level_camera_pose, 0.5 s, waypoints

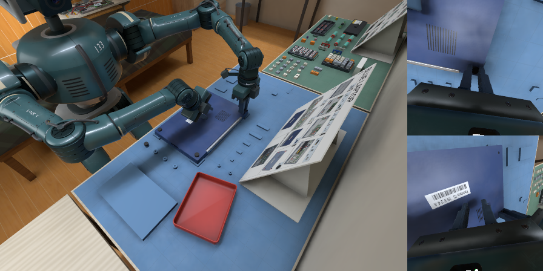R -5 547 584, 37 81 45, 51 -58 63, 29. L 136 557 613, 0 100 0, 64 0 77, 15. Base. Camera 594, -3 76 65, 100 3 0
R499637396537581545551442563029 L534639403500600500564500577015 B500500500

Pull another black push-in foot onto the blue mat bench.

R499638396537582545551442564030 L533634402500600500564499577000
